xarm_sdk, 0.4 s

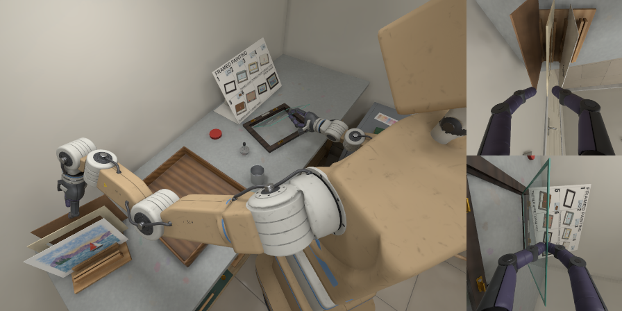R 574 -108 135, 92 29 -28, 28 4 96, 0, tips 0 -5 144, 0 6 146. L 389 785 254, -4 57 -82, -98 -20 -9, 25, tips 0 21 146, 0 -21 146. Base. Camera -98 384 872, 60 -17 -78, -36 -93 -7
right.set_servo_cartesian([574.4, -108.3, 135.4, 106.0, -2.4, 106.7])
right.set_gripper_position(0)
right.move_thumb(0.0, -5.3, 143.8)
right.move_index(0.0, 6.2, 146.4)
left.set_servo_cartesian([388.9, 784.7, 254.4, -173.8, 34.4, -74.9])
left.set_gripper_position(170)
left.move_thumb(0.0, 20.8, 145.9)
left.move_index(0.0, -21.0, 146.3)
base.move(0.0, 0.0, 0.0)

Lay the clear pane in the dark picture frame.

right.set_servo_cartesian([583.1, -105.0, 124.5, 102.6, -1.2, 106.7])
right.move_thumb(0.0, 17.9, 129.6)
right.move_index(0.0, -36.7, 111.4)
left.set_servo_cartesian([388.8, 784.7, 254.8, -173.6, 34.5, -74.7])
left.move_thumb(0.0, 21.2, 146.1)
base.move(0.1, 0.3, 0.0)
